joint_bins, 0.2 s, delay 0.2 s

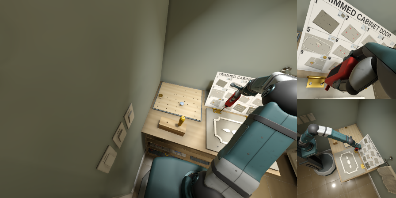R joints 24 38 89 22 7, 652 -242 202, -5 11 -99, 86 -50 -9, 36, tips 19 18 124, 26 68 125, 5 70 124. Torso joints 671. Base. Camera 12 194 816, 60 18 -78, 28 -96 0

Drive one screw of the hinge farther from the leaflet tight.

128 128 128 128 128 55 128 128 128 128 128 128 128 128 128 128 128 128 128
